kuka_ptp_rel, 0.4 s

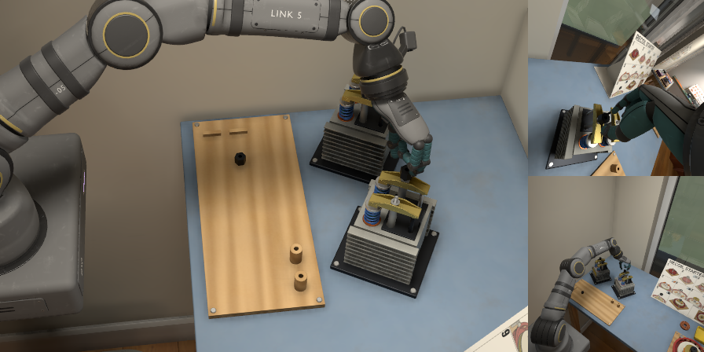R joints -27 58 -34 50 -7 66 76, 648 19 186, 0 0 -100, 43 -90 0, 16, tips 13 19 104, 13 59 105, 5 37 62. Torso joints 580. Base. Camera 355 -720 1071, 8 64 -77, 99 -12 0

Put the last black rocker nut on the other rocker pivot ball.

PTP_REL {A1 -2.27, A2 -9.21, A3 2.33, A4 15.11, A5 -2.67, A6 -14.64, A7 -11.47}
GRIP(15.9)
